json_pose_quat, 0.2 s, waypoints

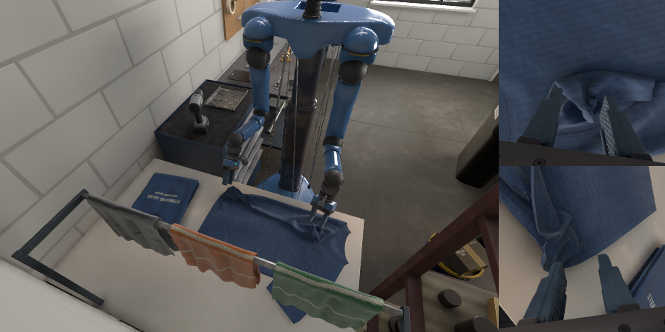R 481 -238 909, 63 0 -78, 76 -19 62, 38. L 555 238 913, 44 -8 -89, -39 -91 -11, 45. Base. Camera 1180 174 1902, -63 -26 -74, -36 93 -2
{"right": {"position": [0.481, -0.238, 0.909], "rotation": [0.213, 0.725, 0.601, 0.259], "gripper": 0.038}, "left": {"position": [0.555, 0.238, 0.913], "rotation": [0.010, -0.951, 0.206, -0.231], "gripper": 0.045}, "base": [0.000, 0.000, 0.000]}

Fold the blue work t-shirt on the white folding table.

{"right": {"position": [0.452, -0.232, 0.894], "rotation": [0.286, 0.667, 0.613, 0.313], "gripper": 0.035}, "left": {"position": [0.539, 0.237, 0.898], "rotation": [-0.008, -0.947, 0.139, -0.290], "gripper": 0.042}}
